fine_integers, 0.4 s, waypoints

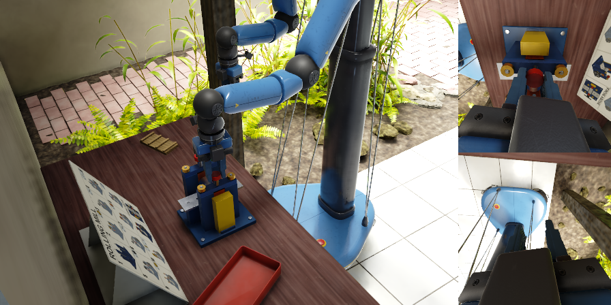R 313 -153 949, 0 0 -100, 26 -97 0, 35. L 604 289 999, 0 -1 -100, 99 -15 1, 28. Base. Camera 987 1169 1778, -35 -72 -60, -87 48 -7
31302,-15268,94859,-31137,-4091,69,3457,60431,28901,99860,23718,20408,-73,2808,0,0,0

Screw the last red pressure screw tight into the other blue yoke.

31304,-15251,94877,-31137,-4092,72,3457,60426,28903,99822,29846,9766,-144,2228,3,-2,0
